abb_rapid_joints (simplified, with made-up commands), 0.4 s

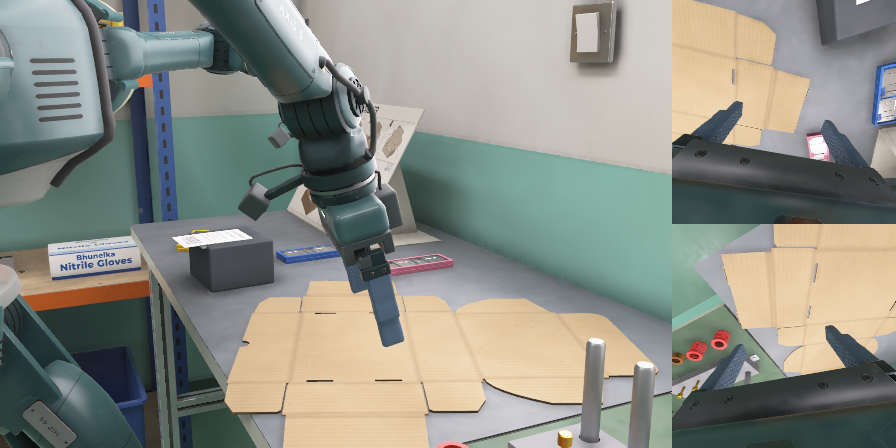R joints 121 35 -137 114 93 -42 59, 458 -149 122, 23 16 -96, -22 97 11, 110. L joints 99 61 -109 113 91 -76 49, 416 266 113, 1 -5 -100, 2 100 -4, 110. Torso joints 340. Base. Camera 429 -825 358, -1 97 -22, 100 1 -1
T_ROB_R: MoveAbsJ [120.9,35.5,-137.4,113.8,93.5,-42.0,58.9], v10, fine, tool0;
T_ROB_R: g_MoveTo 110.0;
T_ROB_L: MoveAbsJ [99.1,61.2,-109.4,113.0,91.0,-75.5,49.4], v10, fine, tool0;
T_ROB_L: g_MoveTo 110.0;
Set_torso [339.6];
Set_base [0.0,0.0,0.0];

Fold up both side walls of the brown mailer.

T_ROB_R: MoveAbsJ [115.0,40.8,-130.4,114.8,99.9,-57.7,65.2], v150, fine, tool0;
T_ROB_L: MoveAbsJ [97.9,60.8,-109.8,112.7,90.6,-74.0,49.6], v30, fine, tool0;
Set_torso [340.5];
Set_base [-0.3,0.0,0.0];
